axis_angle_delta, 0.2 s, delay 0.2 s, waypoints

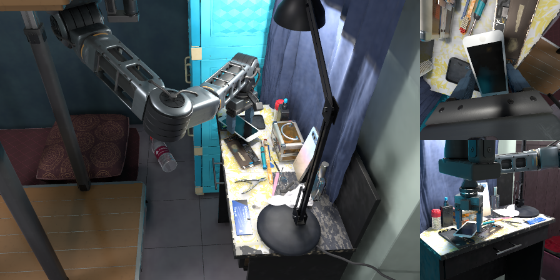R 775 -33 43, 0 0 -100, -81 -59 0, 70. Camera 603 -993 864, 5 73 -68, 100 -7 1

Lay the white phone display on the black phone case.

position: 0.7 2.8 -0.3; rotation: 0.00 0.01 1.00 9.7; gripper: 6.7
